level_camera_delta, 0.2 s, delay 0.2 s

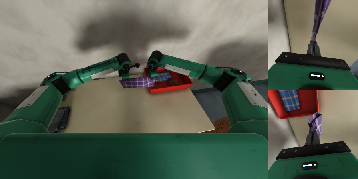R 122 541 505, -2 98 20, 19 20 -96, 5. L -65 544 483, -2 98 19, 12 19 -97, 3. Base. Head 0 54. Camera 817, 0 82 58, 100 0 0

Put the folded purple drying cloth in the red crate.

R501500500500500500502 L501500500500500500502 B542390512 E499500
